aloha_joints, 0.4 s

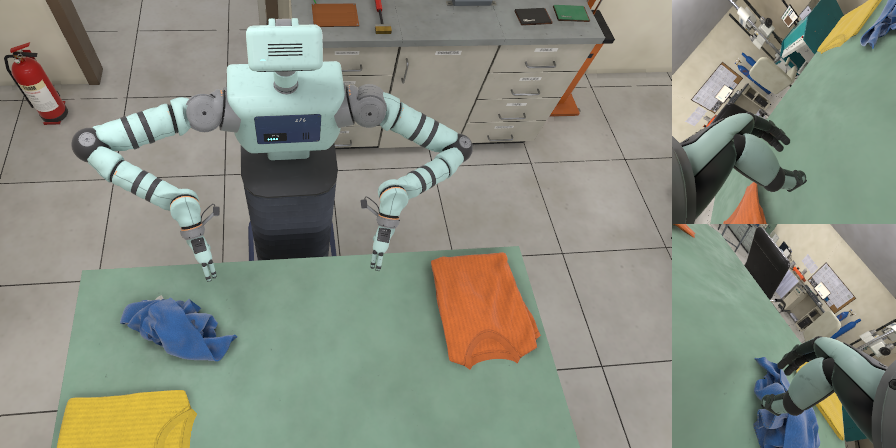R joints 53 88 -66 136 47 -57 88, 423 -249 991, 17 4 -99, 95 24 17, 40, tips 12 13 104, 18 65 105, 3 66 106. L joints 27 71 -31 134 58 -74 71, 430 231 992, 17 -4 -98, -95 27 -17, 39, tips 12 -13 104, 18 -65 105, 3 -66 105. Torso joints 300. Base. Camera 1022 -29 2289, -48 10 -87, 11 99 6
[0.472, 1.232, -0.539, 2.340, 1.021, -1.298, 1.246, 0.49, 0.012, -0.013, 0.104, 0.018, -0.065, 0.105, 0.003, -0.066, 0.105, 0.917, 1.535, -1.144, 2.379, 0.815, -0.997, 1.529, 0.49, 0.012, 0.013, 0.104, 0.018, 0.065, 0.105, 0.003, 0.066, 0.106, 0.300, 0.000, 0.000, 0.000]

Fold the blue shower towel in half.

[0.470, 1.234, -0.538, 2.340, 1.021, -1.295, 1.246, 0.49, 0.012, -0.014, 0.104, 0.018, -0.065, 0.105, 0.003, -0.065, 0.105, 0.917, 1.534, -1.144, 2.380, 0.816, -0.999, 1.531, 0.50, 0.013, 0.013, 0.104, 0.018, 0.065, 0.105, 0.003, 0.066, 0.106, 0.300, 0.014, -0.119, -0.002]
